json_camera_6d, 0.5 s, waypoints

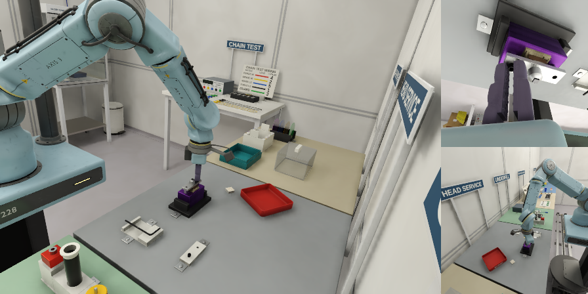R -71 90 810, -10 92 38, 4 39 -92, 7. Camera 498, 10 -91 -39
{"arm": {"position": [-0.071, 0.090, 0.810], "rotation": [0.994, 0.074, 0.075, 0.041, 0.389, -0.920], "gripper": 0.007}}

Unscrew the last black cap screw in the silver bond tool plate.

{"arm": {"position": [-0.070, 0.091, 0.809], "rotation": [0.891, -0.095, 0.444, 0.443, 0.392, -0.806], "gripper": 0.000}}
